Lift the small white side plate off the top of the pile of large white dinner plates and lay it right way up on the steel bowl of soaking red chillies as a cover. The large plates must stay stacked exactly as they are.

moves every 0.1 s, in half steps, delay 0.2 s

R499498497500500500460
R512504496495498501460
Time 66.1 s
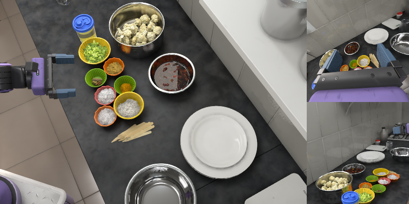C565 R440704374596523514512512401094e364615304

R533514492487494502460
R556526489479490504467
R574532486474486505500
R582536484471484506500
R585538484469484505500
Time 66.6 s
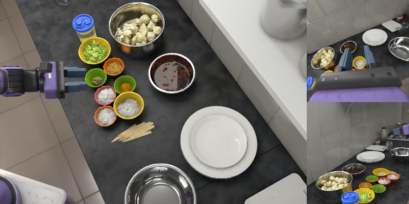C565 R449709373595526517517500402034e366615307

R585538484469484505500
R583538483471484506500
R583538483470484507500
R585538484468484506500
R583538483469484505500
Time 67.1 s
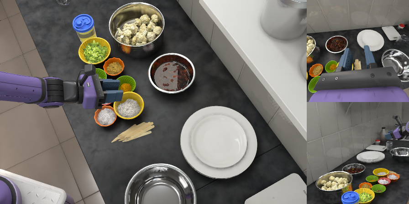C565 R473720369590537522533473409034e378618317

R584540481469484505500
R581536482471484506500
R582536484471484506500
R583538483469484505500e572530513
R581536482469484505500e578530496
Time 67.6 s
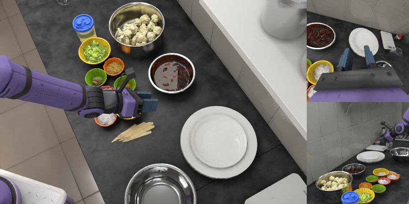C565 R497731365585548522547451427034e394624327

R584536481469484505500e580534488
R582536484469484505500e577536488
R582536484471486506500e575540492
R583536483471486506500e570542496
R581536482469484505500e565546504
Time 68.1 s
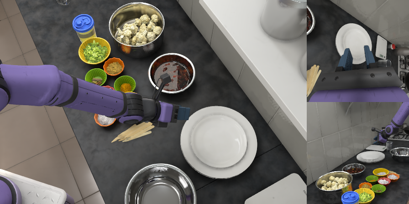C565 R521742360579559518559435453034e415633328

R583536483469484505500e561550516
R583536483469484505500e555556529
R581536482469484505500e549560543
R576532483472484504500
R567526487475486503500
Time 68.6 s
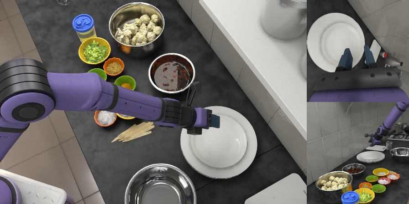C565 R545753356574567510568428482034e433647331

R549518488480492502500
R535514493486494501500
R520506494493496500500
R508500495497498501500
hold
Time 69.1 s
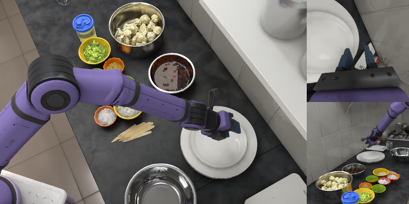C565 R560760353571571504571429503034e442662343

hold
hold
hold
R497496498
R495494497
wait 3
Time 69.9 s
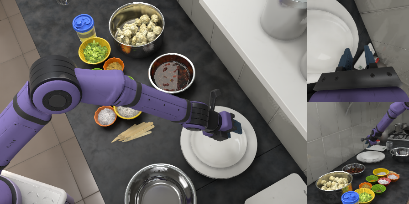C565 R561760352570571504571430504034e442663343

R513510501
R529526502
R538540502
R543544503
R540548503
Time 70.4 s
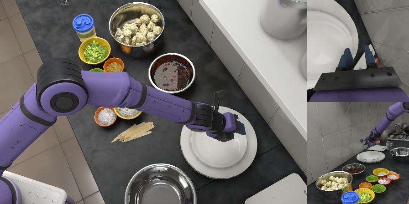C565 R565764353570571504571430504034e445666343

R535552505
R522546502
R510532499
R501520498
R493516500
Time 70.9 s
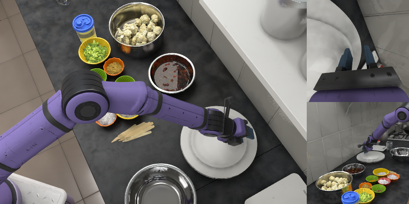C565 R575777354570571504571430504034e454682345

R479514499
R469512497
R457512497
R453508497
R454504495
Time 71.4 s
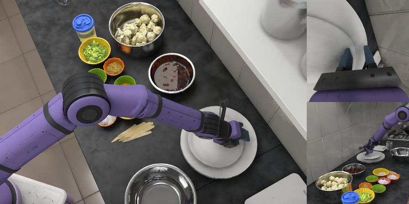C565 R571782354571570504570429504033e455682343

R456502495
R462502498
R469500497
R478488498
R480474498
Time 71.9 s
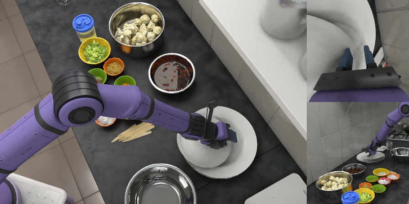C565 R561782353571570504570429504033e452674340

R460460497499500497500
R435454496500500496500e464436478
R413456494501500494500e460430466
R402462492500500493500e457432467
R398468494500500493500
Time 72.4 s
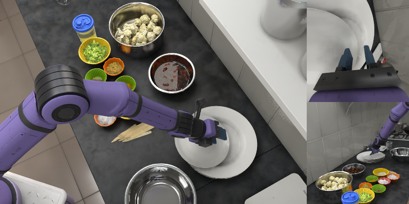C565 R549774352572569504569428504034e446664337

R400474495500500493500
R404478493501500491500
R406484492501500491500
R421496494501500494500
R438510495501502494500
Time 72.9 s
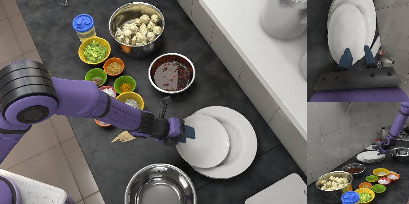C565 R522767351578563505563422504034e434648330

R455530496
R472540497499500497500
R488526497
hold
hold
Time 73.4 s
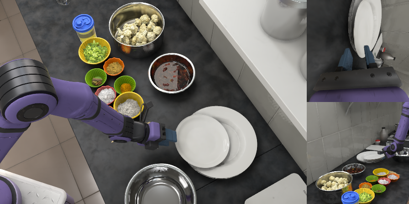C565 R509774350580560504560420503034e433647331

hold
R512510500501500498500
R526520499503500499500
R526520499
R519512500
R509506501
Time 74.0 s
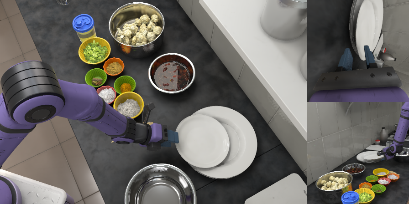C565 R512777351580559505559420503034e437651331

R503502499
hold
hold
R498496499500500500466
hold
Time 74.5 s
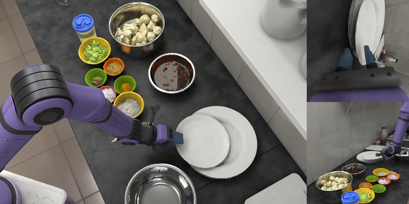C565 R515779351580560505559420502034e440653331

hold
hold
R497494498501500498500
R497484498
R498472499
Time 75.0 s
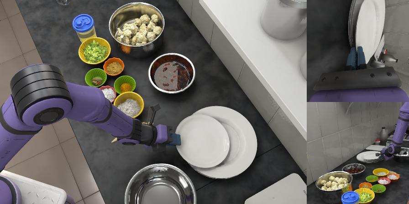C565 R515779351580560505560420503005e439653331

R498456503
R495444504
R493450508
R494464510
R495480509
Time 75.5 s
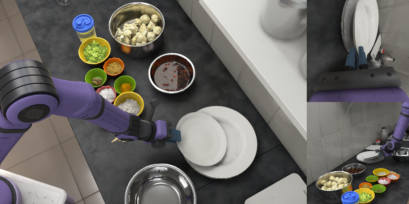C565 R515770351580559505559420502009e434648330

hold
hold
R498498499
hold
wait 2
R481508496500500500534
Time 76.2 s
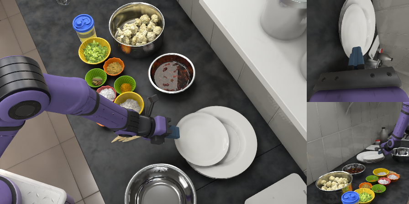C565 R514766353580559505559419502000e430645331

R468520495502500501500
R473530495503500499500
R484534495503500499500
R504534498
R519532500
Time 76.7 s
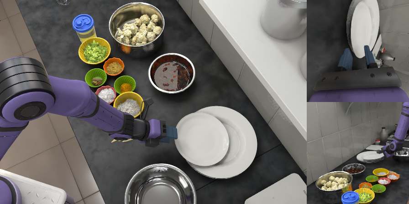C565 R510772352580559506559419501034e432646331

R522522502
R519512500503500499500
R510504499
R503502499
hold
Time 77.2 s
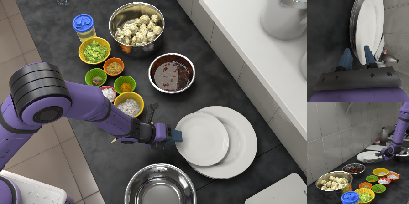C565 R515779353580559507559419500034e439653332

hold
R498496499500500500466
hold
hold
hold
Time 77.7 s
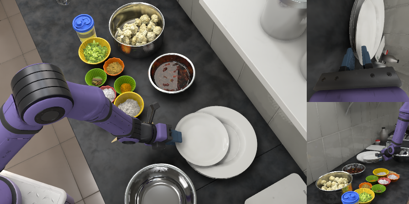C565 R515779353580559507559420500011e440654332

R497494498
R497484498
R498472499
R499456502
R495446504
R493448508500500496500
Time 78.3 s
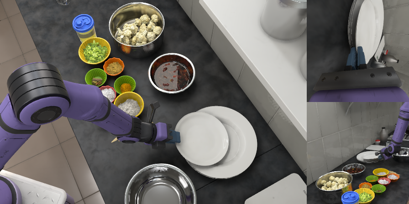C565 R515777353580560507560420500004e438652331

R493460512
R495478509
hold
R498496499
hold
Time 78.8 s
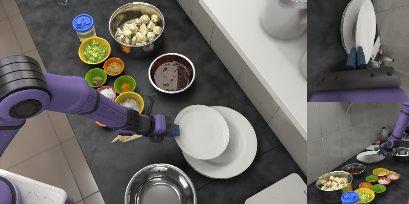C565 R514767355580560507560420500004e430645331

R497492501
R492482516499496497500
R485472536499490497500
R475466560500484496500
R467464581500482496500
R463472592498480496500
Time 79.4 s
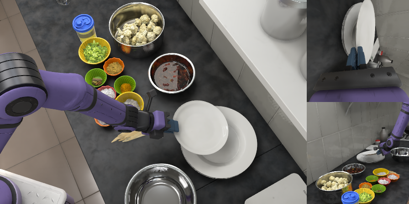C565 R513764359580560509560420503004e428644332

R462480597498478496500e478496524
R462486597499480497500
R464490595499480497500
R462496594500478496500
R462502589499480497500
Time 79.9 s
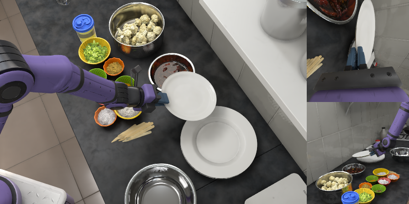C565 R504759384577559523557419515004e421641339

R467508581501482498500
R472510565501486498500
R480508544500490496500
R485510528500492496500
R493504512501496498500
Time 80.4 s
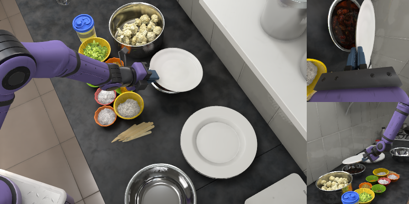C565 R495761408572559536553419526004e419645347

hold
R498494499
hold
hold
hold
R494512499
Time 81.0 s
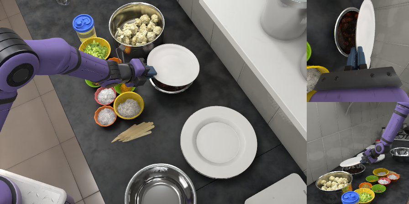C565 R494763412571559538552419528004e420647349

R492528498
R492530498503500499500
R494518499
R497510498
R499504497500500500540
R499498497
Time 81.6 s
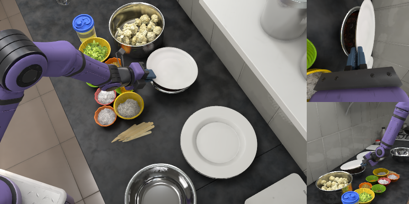C565 R492769412571559539552419527004e423650351

hold
hold
R498500499
R497514498
R497524498
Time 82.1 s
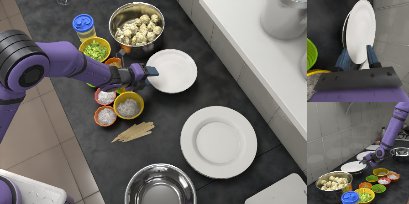C565 R493770412571559539553419527045e424651351

R497518498
hold
hold
hold
hold
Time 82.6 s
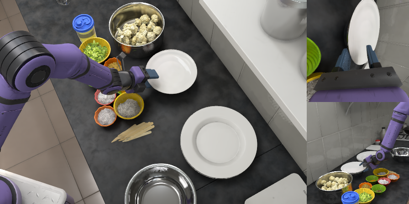C565 R492774411571559539552419527044e426654353

R484484492
R466468482e479470480
R449446472
R443428467
R445422471
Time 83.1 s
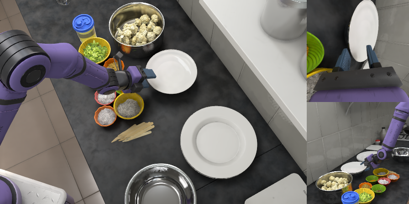C565 R489771410571559539552419527044e424650351

R460432478
R479460488
R491486495
hold
hold
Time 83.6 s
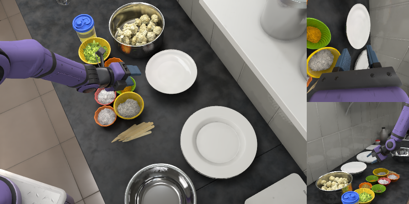C565 R477754403571559539552419527044e409636342

hold
hold
hold
hold
hold
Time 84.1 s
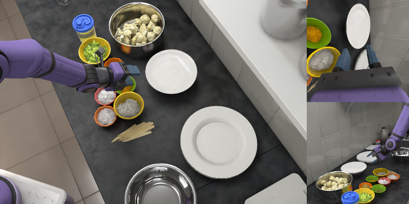C565 R477754403571559539552419527044e409636342

hold
hold
hold
hold
hold
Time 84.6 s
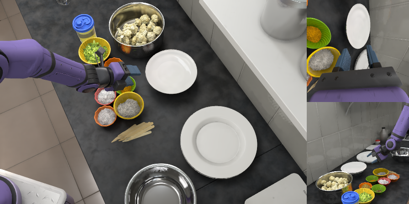C565 R477754403571559539552419527044e409636342

hold
hold
hold
hold
hold
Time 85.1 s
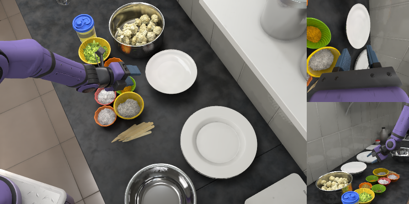C565 R477754403571559539552419527044e409636342

done
